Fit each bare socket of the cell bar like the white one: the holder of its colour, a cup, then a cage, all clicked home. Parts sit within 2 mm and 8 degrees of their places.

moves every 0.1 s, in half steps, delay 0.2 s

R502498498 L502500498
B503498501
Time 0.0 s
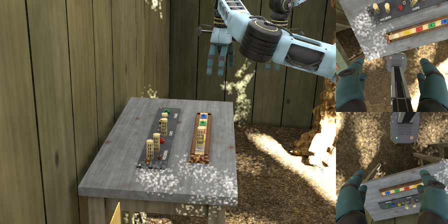C521 R601611680500600500462500407112t519434631i519566631m481566631r481434631e668532708 L543601623500600500538500592112t519566631i519434631m481434631r481566631e560564550

B510495502
B519489503
B528484505
R497504508 B536479507
B543476508
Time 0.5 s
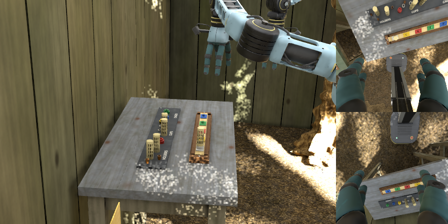C521 R596611685500600500463500407112t519434631i519566631m481566631r481434631e661532715 L538601627500600500537500593112t519566631i519434631m481434631r481566631e555564556

B548473509
B551472510
B552471510
B551472510
B548473509
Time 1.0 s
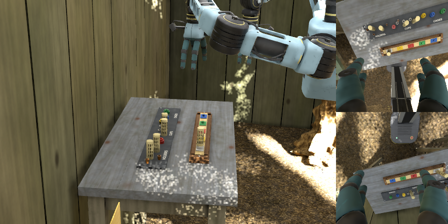C521 R573611707500600500466500406112t519434631i519566631m481566631r481434631e639532738 L517601647500600500534500594112t519566631i519434631m481434631r481566631e538564576

B543476508
L506496495 B537479507
B530483506
B521488504
B512493502
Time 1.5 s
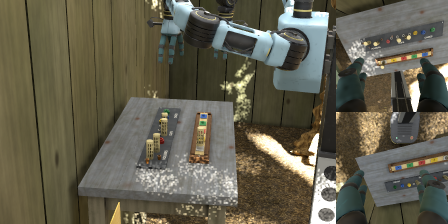C521 R554611725500600500469500405112t519434631i519566631m481566631r481434631e620532757 L500601663500600500531500595112t519566631i519434631m481434631r481566631e523564591

hold
hold
hold
hold
hold
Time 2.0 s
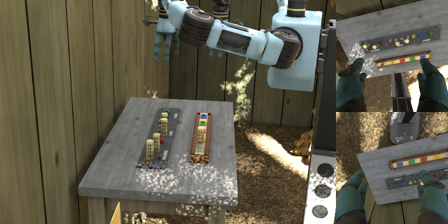C521 R552611726500600500469500405112t519434631i519566631m481566631r481434631e617532760 L499600664500600500531500595112t519566631i519434631m481434631r481566631e520564594

hold
hold
hold
hold
R507488507t500511500i500490500m500490500r500510500e505512512 L501504490500492500500t500489500i500511500m500511500r500489500
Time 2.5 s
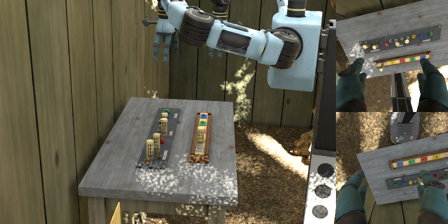C521 R552611727500600500469500405112t519434631i519566631m481566631r481434631e617532760 L498601665500600500531500595112t519566631i519434631m481434631r481566631e520564594

R508478523t500512500i500488500m500488500r500512500e518518521 L499516484500484500500t500488500i500512500m500512500r500488500
R517470551t500511500i500489500m500489500r500511500e539528531 L498538480500470500500t500489500i500512500m500512500r500488500
R525470576t500510499i500490499m500490499r500510499e555538537 L500556480500460500500t500489500i500511500m500511500r500489500
R535476599t500511500i500489500m500489500r500511500 L502568482500454500500t500489500i500511500m500511500r500489500
R540484613t500511500i500489500m500489500r500511500 L501572484500450500500t500489500i500511500m500511500r500489500
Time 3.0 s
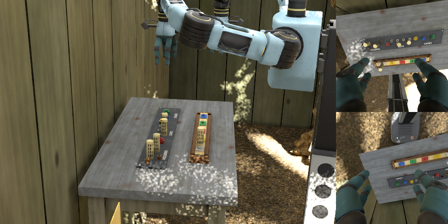C521 R554607733500600499469499405090t519447631i519554631m481554631r481446631e623536765 L497606662500600500517500598090t519553631i519447631m481447631r481553631e520566591

R543494621t500512500i500488500m500488500r500512500 L501570488500450500500t500489500i500511500m500511500r500489500
R541502623t500512500i500489500m500489500r500511500 L501568490500450500500t500489500i500511500m500511500r500489500
R538512617t500511500i500489500m500489500r500511500 L501566492500450500500t500489500i500511500m500511500r500489500
R536522607t500512500i500489500m500489500r500511500e542578526 L501566492500450500500t500488500i500511500m500511500r500489500
R529530580t500505500i500488500m500488500r500512500e530566519 L499564492500450500500t500493500i500512500m500512500r500488500
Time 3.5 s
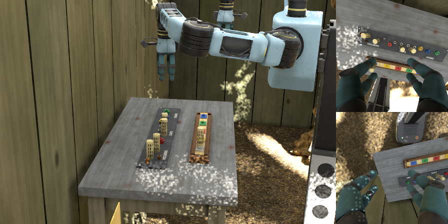C521 R561606755499600499469498405060t519464631i519539631m481539631r481461631e635548772 L497619660500600500485500599061t519537631i519461632m481461632r481539631e520570587

R521532554t500505500i500495500m500495500r500505500 L501564494500450500500t500494500i500505500m500505500r500495500
R515522529t500503500i500494500m500494500r500506500 L501564494500450502500t500496500i500506500m500506500r500494500
R509512511t500505499i500494499m500494499r500506499 L501566494502450502500t500495499i500506499m500506499r500494499
Rt500514496i500479494m500479494r500521494 L501568492500450502500t500488497i500518495m500518495r500482495
Rt500506499i500491498m500491498r500509498 L501570494500450500500t500500499i500502500m500502500r500498500
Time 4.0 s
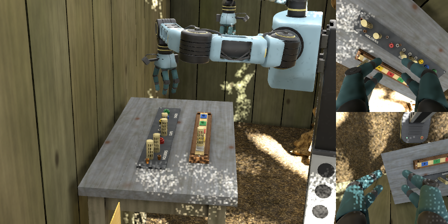C521 R565611769500600499469499405039t519473631i519528632m481528632r481472632e642561775 L497632660500600500451500587039t519526632i519472632m481472632r481528632e520576586

Rt500498501i500502501m500502501r500498501 L502574496500450500500t500502500
L502576496500452500500
Ri500508502m500508502r500492502 L502572498502456500500
L502562498502464502500i500498500m500498500r500502500
L502542496
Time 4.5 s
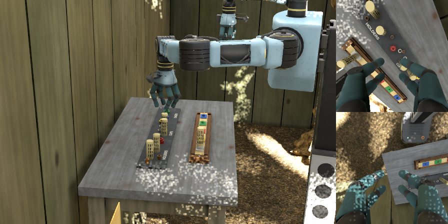C521 R565611769500600500469500405032t519475631i519524631m481524631r481476631e642561775 L497649659500600500422500563033t519525631i519476631m481476631r481524631e519583586

L502522496500490502500
L502506498500496500500
hold
hold
hold
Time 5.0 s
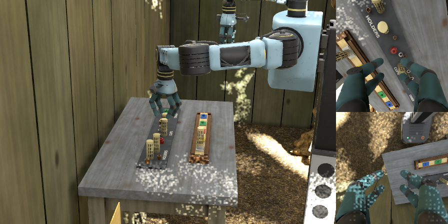C521 R565611769500600500469500405034t519475631i519525631m481525631r481475631e642561775 L497655659500600500416500554034t519525631i519475631m481475631r481525631e519586587

hold
hold
hold
R506496495 L502498496
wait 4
L498508502
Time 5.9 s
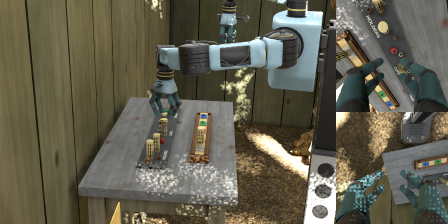C521 R566611769500600500469500405034t519475631i519525631m481525631r481475631e642561775 L497654659500600500416500554034t519525631i519475631m481475631r481525631e519586586

L496514504
L495516507
L496514504
L498518502
L500526498
L500536498e501510506
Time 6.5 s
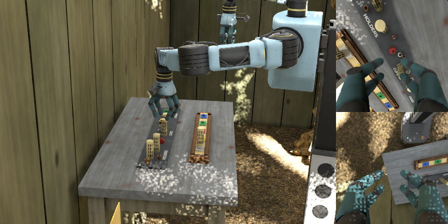C521 R566611769500600500469500405034t519475631i519525631m481525631r481475631e642561775 L496657660500600500416500554034t519525631i519475631m481475631r481525631e519587588

L502540498e501510506
L502542498
L502544498
L502544498
L502544498
